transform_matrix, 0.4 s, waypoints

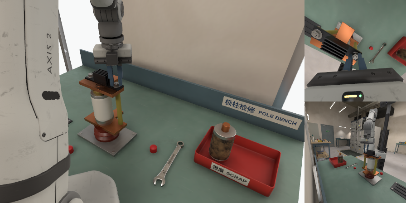R 231 478 261, 0 -1 -100, 97 -24 0, 16. Base. Camera 162 -135 594, 25 79 -56, 95 -30 0
matrix: 0.242 0.970 -0.004 0.231 0.970 -0.242 -0.008 0.478 -0.009 -0.002 -1.000 0.261; gripper: 0.016
base: 0.000 0.000 0.000

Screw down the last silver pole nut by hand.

matrix: 0.894 0.448 -0.001 0.232 0.448 -0.894 -0.009 0.480 -0.005 0.008 -1.000 0.261; gripper: 0.000
